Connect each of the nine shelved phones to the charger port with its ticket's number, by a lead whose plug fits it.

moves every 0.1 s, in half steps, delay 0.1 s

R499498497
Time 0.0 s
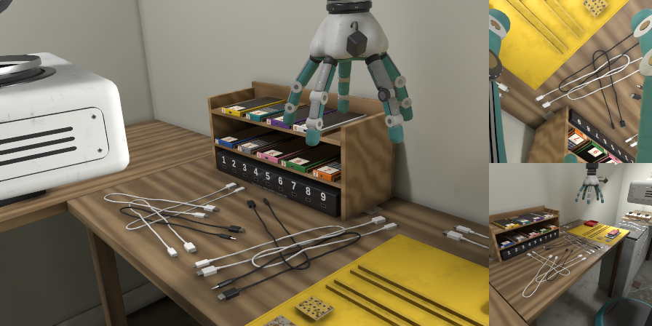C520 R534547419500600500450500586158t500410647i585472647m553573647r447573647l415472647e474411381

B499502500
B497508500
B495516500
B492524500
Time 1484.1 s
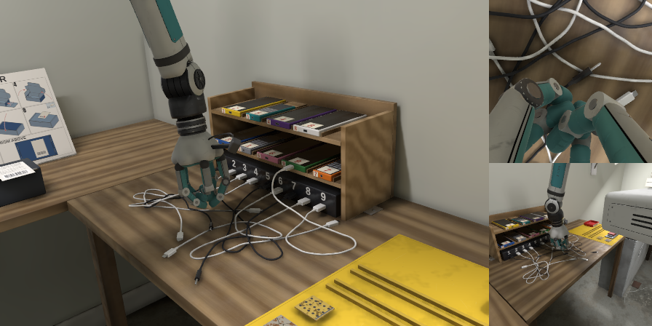C520 R473602478510598485401509494010t500483644i492500626m506511641r508506628l493491637e436447460

Rt500497492m505503494r486509505l428482485
Rt500491498i532490483m505504495r489513505l474495485
Rt500489498i511496491m505507497r490511502l489498492
Rt500488501i507498494m506508499r491510501l492498493
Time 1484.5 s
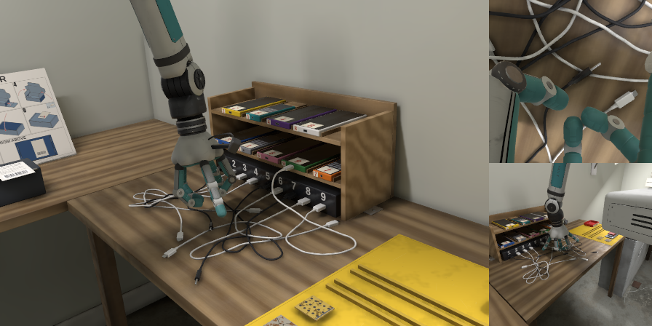C520 R473602478510598485401509494021t500481633i604466637m511516633r492515632l398467638e436447460

Rt500491500i508498493m506508500r493508501l496499496
Rm504505500r495505500l496499496
hold
Rr498501500
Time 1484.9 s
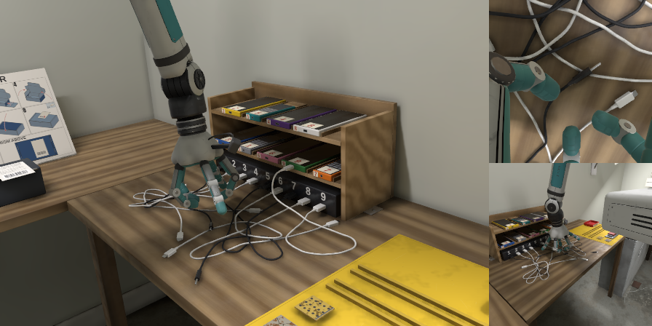C520 R473602478510598485401509494043t500471633i612464629m518524632r483524632l395466636e436447460

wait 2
Ri499500500r505493502l495498495
Ri490503507r504495503l506502505
Ri479506514r503496504
Ri479507514r499501505l522507513
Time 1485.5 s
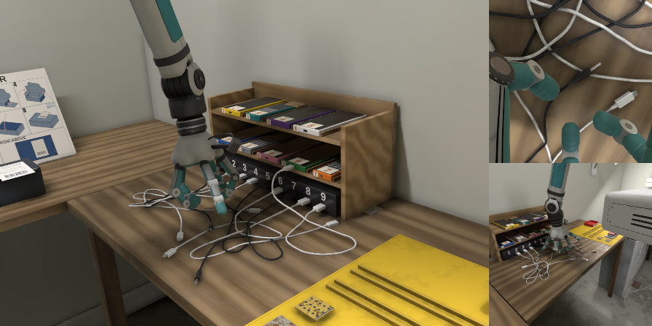C520 R473602478510598485401509494040t500470633i607465633m518524632r486520635l398467638e436447460

Ri478507511r498503505l522507512
Ri477507509r497504505l523507511
Ri477508507r497504505l516505506
Ri476508505r497504505l511504504
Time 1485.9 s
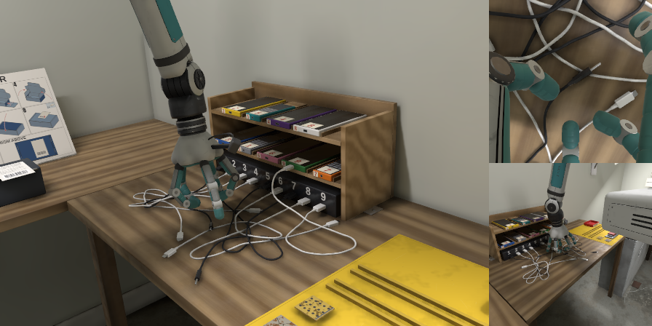C520 R473602478510598485401509494043t500470633i576475649m518524632r483524642l425475653e436447460

Ri476508503r497504504l508503502
Ri476508501l505502501
Ri476508499l500500499
Ri477507497r499501501l494498498
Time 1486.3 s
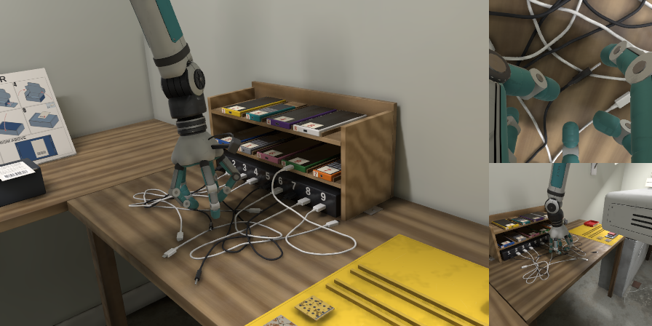C520 R473602478510598485401509494046t500471633i551484652m518524632r480527646l436479656e436447460

Rt500499500i477507495
Ri478507493
Ri479507491
Ri480507490
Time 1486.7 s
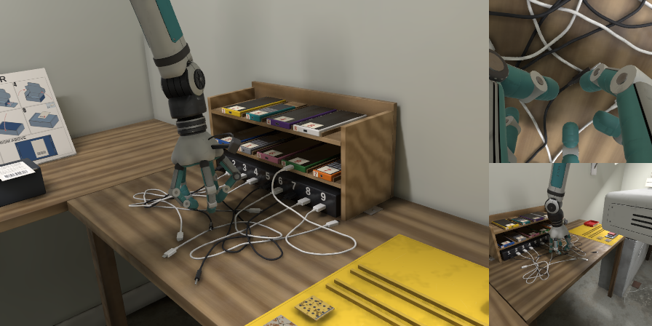C520 R473602478510598485401509494047t500470633i521493644m518524632r480528647l435479655e436447460

Ri481506488
Ri482506487
Ri484505485
Ri485505484
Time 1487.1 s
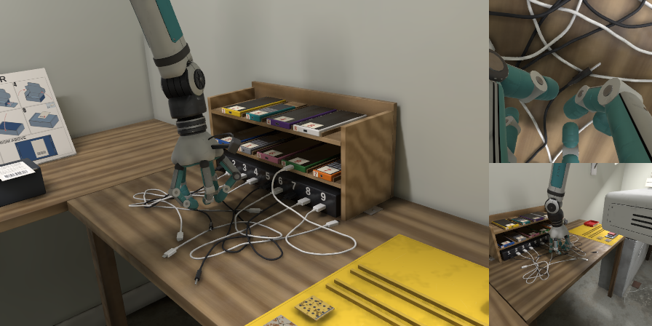C520 R473602478510598485401509494047t500470633i499500629m518524632r480528647l435479655e436447460

Ri486504483
Ri488504482
Ri490503482
Ri493502484
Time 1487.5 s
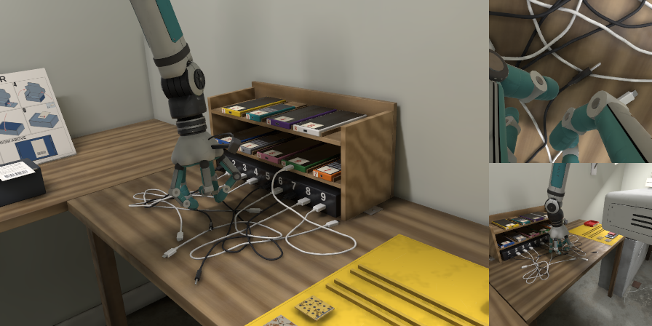C520 R473602478510598485401509494047t500470633i485505611m518524632r480528647l435479655e436447460

Ri496501487
Ri499501490
hold
hold
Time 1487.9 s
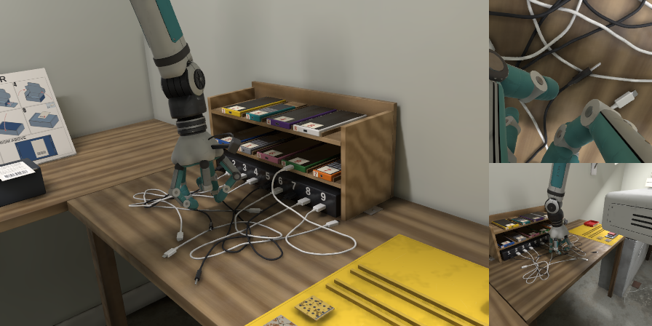C520 R473602478510598485401509494047t500470633i480507594m518524632r480528647l435479655e436447460

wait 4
Rr506492500l490497497
Rr506492501
Rr513483491l525508503
Rr512483490l525508503
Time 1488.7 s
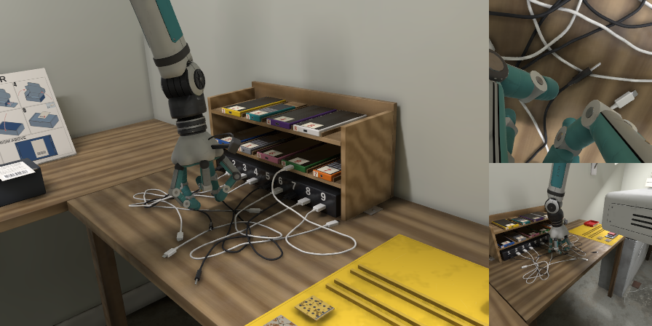C520 R473602478510598485401509494040t500470633i480507594m518524632r486519646l435479656e436447460

Rr512483489l525508502
Rr511485487l525508498
Rr510486485l525508496
Rr510487484l524508495
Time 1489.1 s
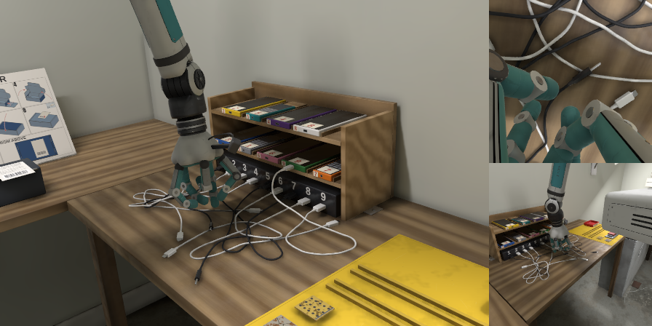C520 R473602478510598485401509494025t500470633i480507594m518524632r501499630l469490656e436447460

Rr508488483l524507492
Rr507490482l523507490
Rr507491482l522507489
Rr506492482l519506488
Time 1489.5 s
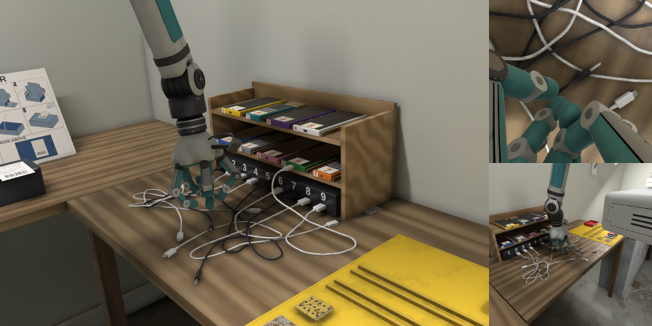C520 R473602478510598485401509494033t500470633i479507590m518524632r508489615l497499646e436447460

Rr505493483l514505490
Rl509503492
Rr504494484l507503492
Rl507503492
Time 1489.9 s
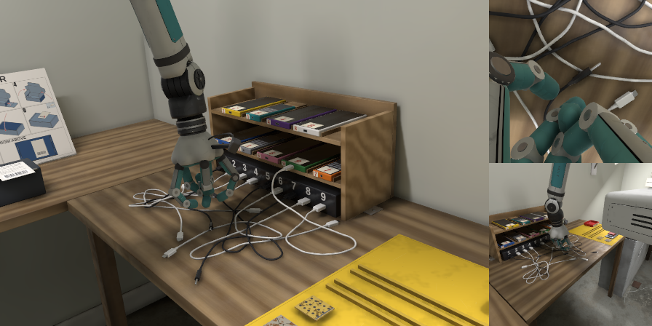C520 R473602478510598485401509494034t500470633i479507588m518524632r509488612l508502638e436447460

Rl507503492
Rr504495484l507503491
Rl507503491
Rl507504490
Rl508504490
Rr503495484l508504489
Rl508504489
Rl508505489
Rr501498503l492500507
Rr497503510l485498509
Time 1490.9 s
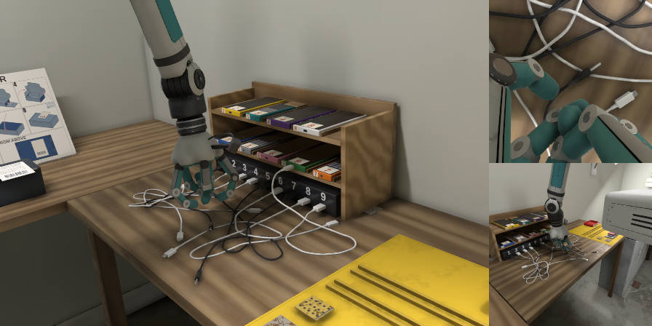C520 R473602478510598485401509494034t500470633i478507585m518524632r509488610l511501631e436447460

Rr492511517l488498506
Rr491512516l488497504
Rr491513515l487496505
Rr490514514l486496505
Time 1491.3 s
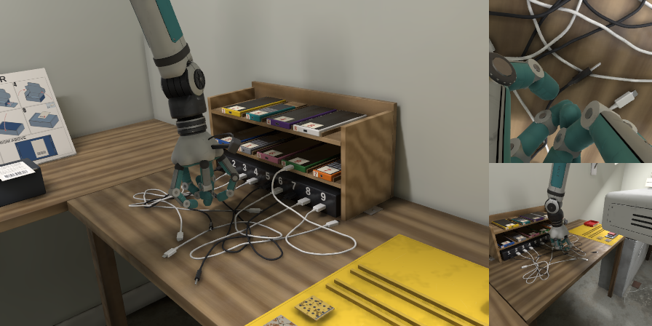C520 R473602478510598485401509494026t500470633i480507593m518524632r502498628l493498641e436447460

Rr489515513l486495504
Rr488516512l486495504
Rr488516509l488496503
Rr491512506
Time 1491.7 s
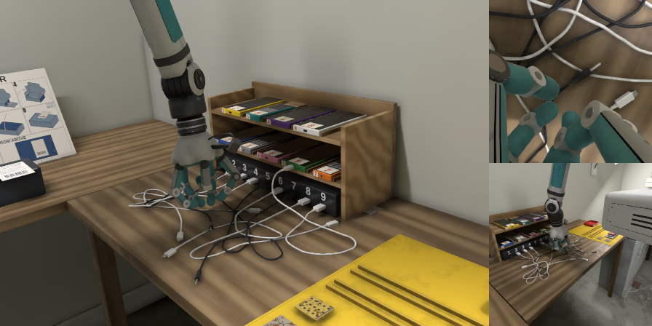C520 R473602478510598485401509494035t500470633i480507593m518524632r490514642l478493645e436447460

Rr495507503
hold
hold
Rr506492501l510503501
Rr511485492l517506493
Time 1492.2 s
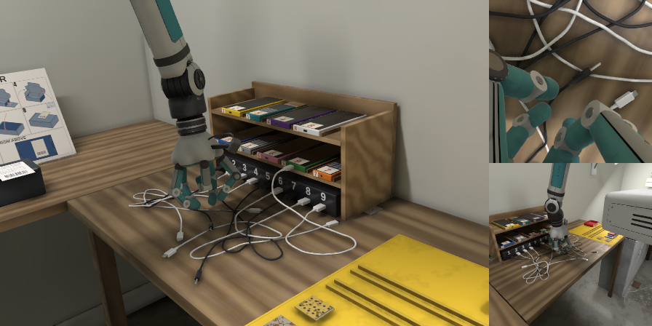C520 R473602478510598485401509494043t500470633i480507593m518524632r483523646l473491647e436447460

Rr512483489l520507489
Rr512483488l520506488
Rr511485486l518506486
Rr509485485l516507485
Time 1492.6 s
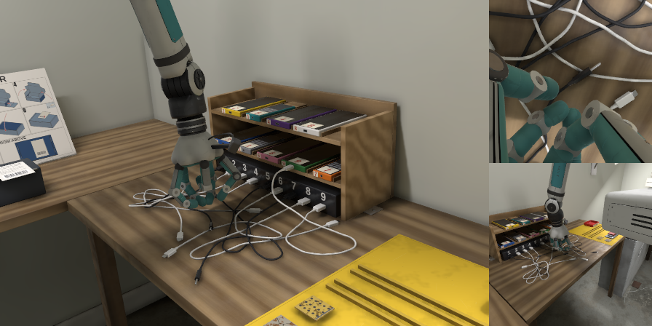C520 R473602478510598485401509494028t500470633i480507593m518524632r500506636l496495637e436447460

Rr507485484l515508485
Rr505484484l514510484
Rr503484484l512511484
Rr502484483l511512483
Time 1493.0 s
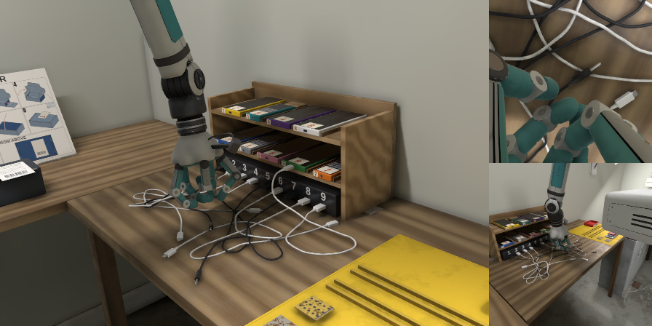C520 R473602478510598485401509494030t500470633i480507593m518524632r509502628l506493629e436447460

Rr501483483l511513483
Rr500484483l510513483
Rr499483483l509514483
Rr498483483l509514483
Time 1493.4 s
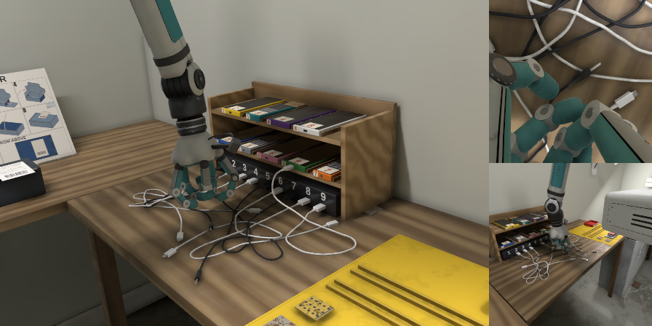C520 R473602478510598485401509494033t500470633i480507593m518524632r513501622l510492622e436447460

Rr498483483l508514483
Rr498484483l508514483
Rr498484483
Rr497484483l508515483
Rr497484483l507515483
hold
Rr497484483l507515483
hold
Rr498487487l506512487
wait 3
Rm495494502
hold
Rm493491496
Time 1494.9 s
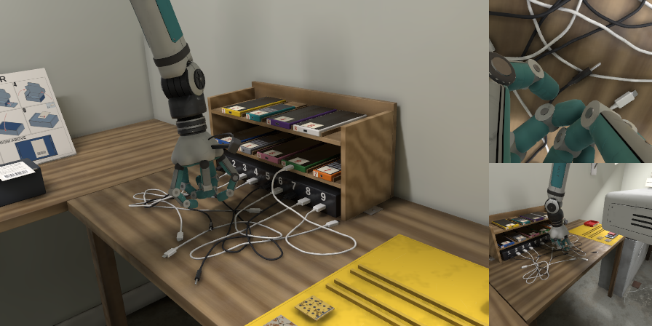C520 R473602478510598485401509494032t500470633i480507593m516522634r515500617l511491618e436447460

Rm492489492
Rm493489491
Rm493490491
Rm493490490l505512488
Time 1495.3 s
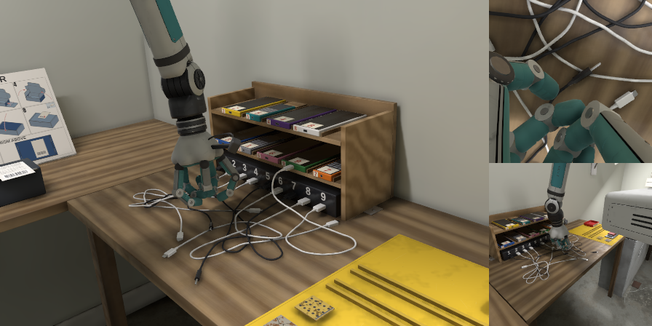C520 R473602478510598485401509494026t500470633i480507593m511514630r515500617l511491617e436447460

Rm492491490l505512488
Rm492491490r497488488l505512488
Rm492491490r497488488l505512488
Rm492491490r497488488l505512488
Rr497488488l505512488
R499500497m496496496r499494495l503505495
R498510495500496500500
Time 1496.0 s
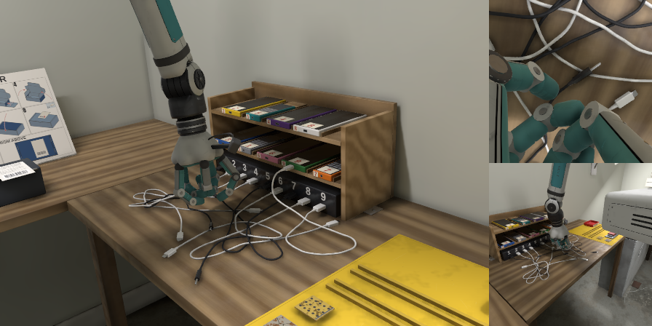C520 R473603478510598485401509494024t500470633i479507591m509511630r515500615l511490616e436447460

R499524493500492500500
R500538488500490500500m496496496l502505495
R502544485502490501500
R501538487502492501500
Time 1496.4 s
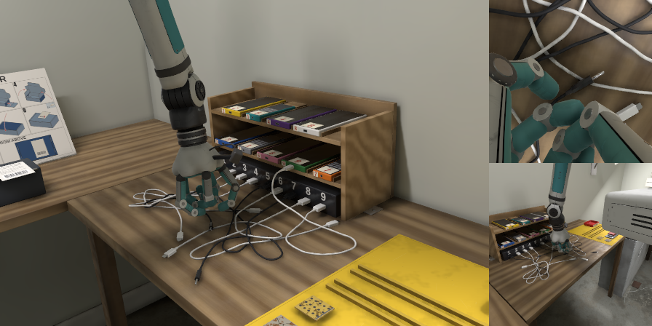C520 R473609476511598486401509488024t500470633i479507591m509511631r515500616l511489616e438451461

R500526491
R499514493
R500506496
R499502497
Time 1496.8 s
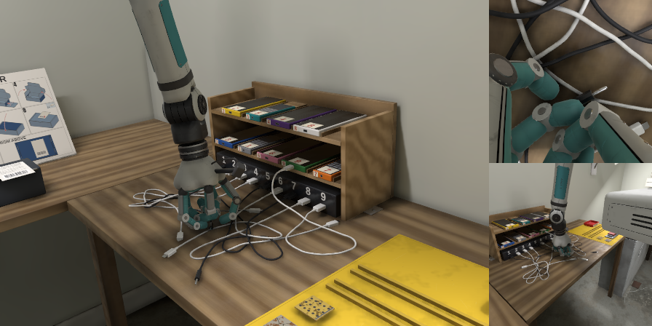C520 R473615475511598486401509485023t500470633i479507591m509511631r515499616l510489616e441456462

hold
hold
Rt500507500
Rt500503504
Rt500503504
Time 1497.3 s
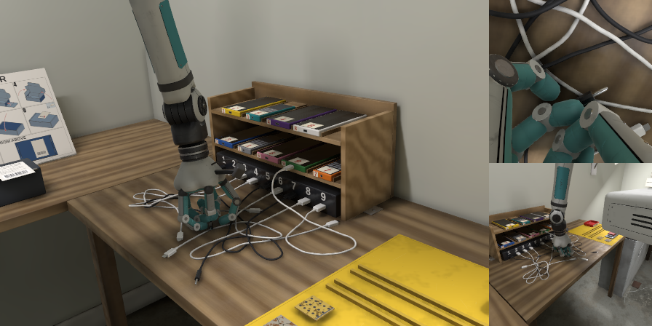C520 R473615475511598486401509485021t500473633i479507591m509511631r515499616l510489616e441457462

Rt500509496
Rt500510496
Rt500510496
Rt500509495
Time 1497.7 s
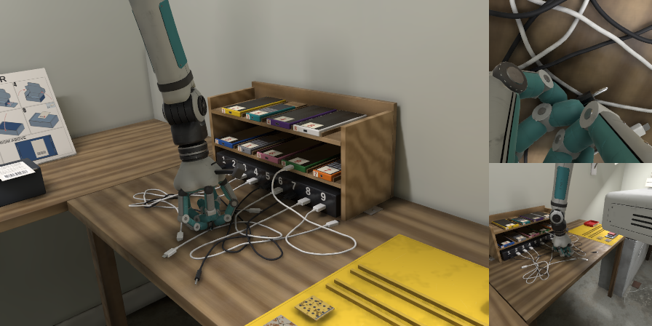C520 R473615475511598486401509485015t500483632i479507591m509511631r515499616l510489616e441457462

Rt500509495
Rt500509495
Rt500509495
Rt500509495
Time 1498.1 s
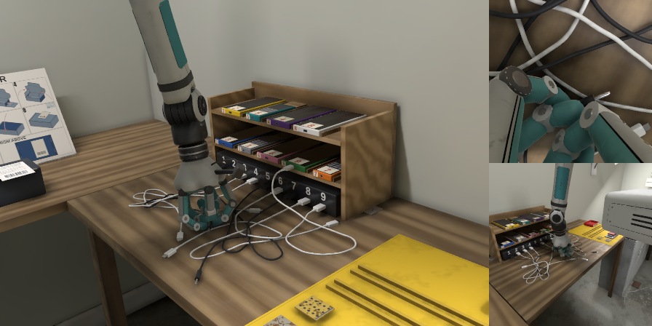C520 R473615475511598486401509485012t500487631i479507591m509511631r515500615l511490616e441457462

Rt500509495r499494495
Rl502505495
Rt500509495r499494495
Rt500509494l502505495
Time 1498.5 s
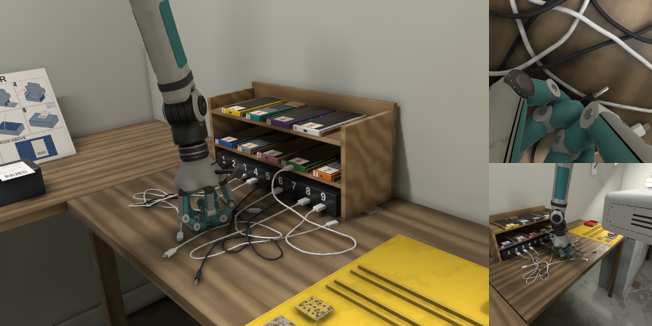C520 R473615475511598486401509485010t500490632i479507591m509511631r515500615l510490616e441457462

Rt500509494
Rt500509494m496496496r499494495
hold
Rt500509494r499494495
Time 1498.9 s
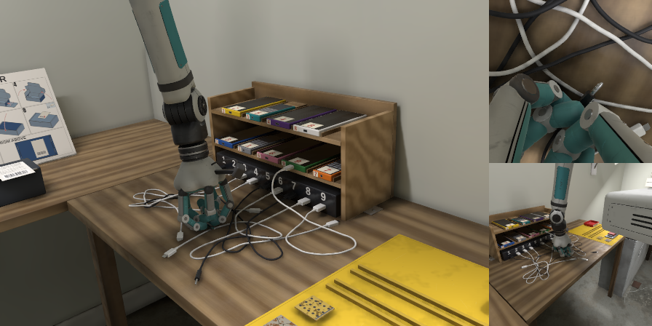C520 R473615475511598486401509485008t500493632i479507591m509511631r515500615l510490616e441457462

Rt500509494l502505495
Rr499494495
R499500497t500509494
Rr499494495l502505495
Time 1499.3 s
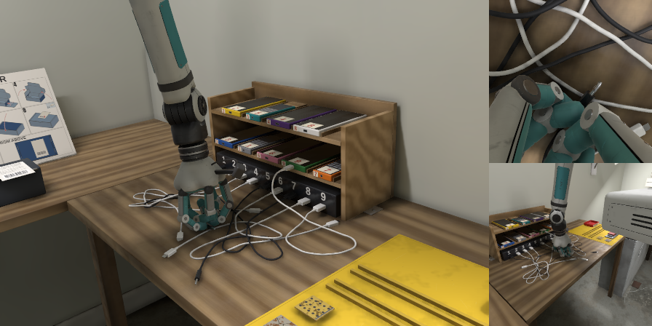C520 R473615475511598486401509485008t500494632i479507591m509512631r514501615l510491616e441457462

R499502497t500509494m498497497
Rr499494495
Rt500509494r499494495l502505495
R497498496r499494495
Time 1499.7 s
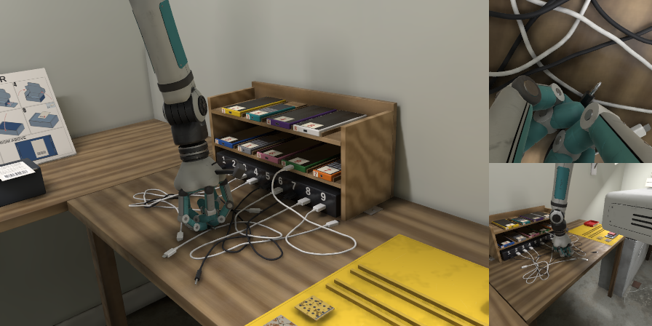C520 R473615475511598487401509485007t500495632i479507591m509512631r514502615l510491616e441457462

R497488496r499494495l502505495
R497478496m497496497r499494495
R499472497t500509494l502505495
R501476498r499494495
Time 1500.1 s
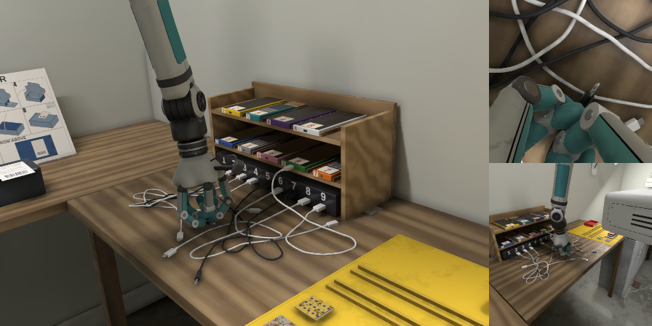C520 R473611474511598487401509485007t500495633i479507591m510513632r514502615l510492616e440453461

Rl502505495
Rt500509493
hold
hold
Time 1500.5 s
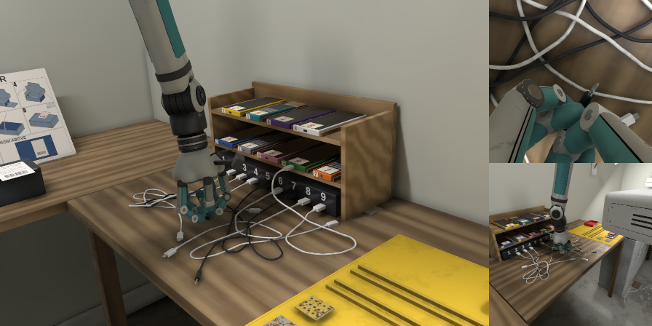C520 R473610474511598486401509485007t500497633i479507591m510513632r514502615l510492616e439452461

R492498493501508498500
R485496489501516498500
R479496484502522497500
R474498481504528497500t500508493m498497497r499494495
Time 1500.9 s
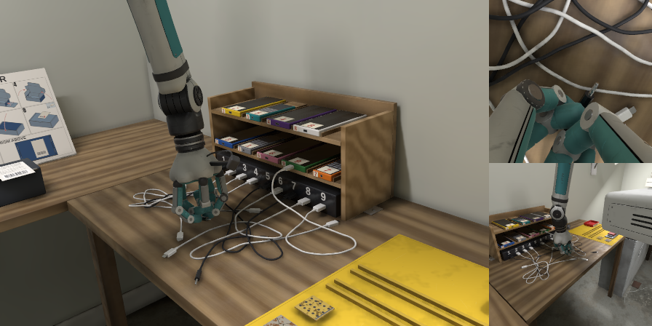C520 R470610473511598486401511496007t500497634i479507591m510514632r514502615l510492616e439451461

R472498480504532497500
R472498480504534497500
R471500482504532497500r499494495
R470504483505530498500t500508494m498496498l502505495
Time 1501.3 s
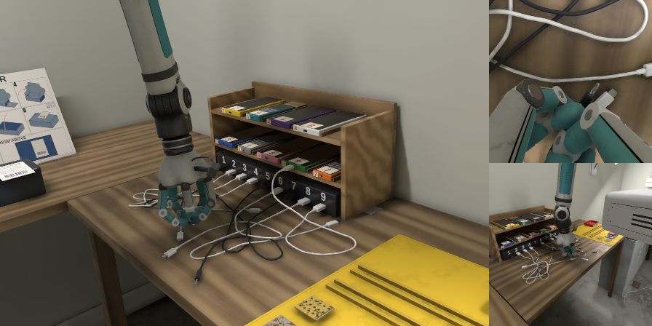C520 R465610469510599486402512518007t500497633i479507591m510514632r514503615l510492616e438450460

R476504486505524498500
R484502489503516499500r499494495
R490500492t500508493
R496498495500502500500r499494495l502505495
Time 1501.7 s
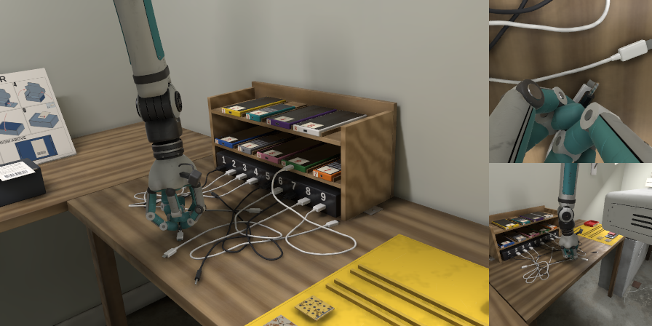C520 R461610467508599487407512533007t500498634i479508590m510514633r514503615l510493616e438449460

hold
hold
R499500497m498497498
R498500499503500499500
